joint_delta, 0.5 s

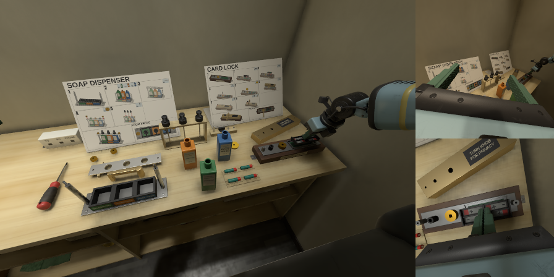R joints -38 117 31 81 -73 40 8, 559 -544 86, 34 0 -94, -1 -100 0, 2. L joints 44 51 18 133 -96 56 -8, 475 283 421, 76 -65 -7, -65 -75 -14, 110. Torso joints 423. Base. Head -14 44. Camera 185 -20 554, 69 -18 -70, -25 -97 0

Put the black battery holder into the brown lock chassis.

R483506505488510492490501 L500500500500500500499500 E500500
